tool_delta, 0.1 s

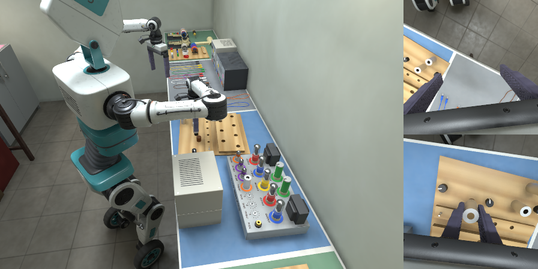R -41 805 1021, 0 100 1, -12 -1 99, 29. L -248 633 1326, 0 100 0, -69 0 72, 128. Base. Camera 916, -1 64 77, 100 1 0

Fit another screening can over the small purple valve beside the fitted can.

R475454485501500500490 L500500500500500500500 B500500500
